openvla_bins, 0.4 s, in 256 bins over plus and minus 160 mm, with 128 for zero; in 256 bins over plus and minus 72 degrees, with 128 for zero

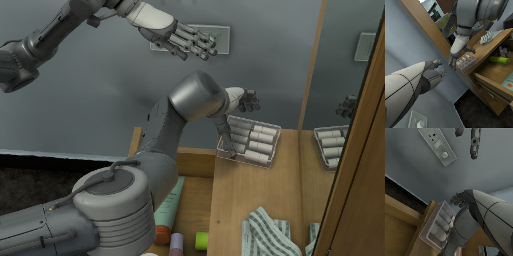R 102 7 1191, 37 71 60, 32 -70 64, 104, tips 7 -22 127, 25 124 128, 7 124 129, -11 124 125. L -56 -156 1256, 24 71 66, -91 -7 41, 40, tips 30 -105 101, 29 -155 105, 5 -166 110, -19 -156 105. Camera 1547, -2 -67 -74

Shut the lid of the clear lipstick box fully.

112 109 92 130 131 133 254 128 128 128 128 128 128 128 128 128 128 128 128 128 128 128 128 128 128 97 128 128 128 128 128 128 128 128 128 128 128 128
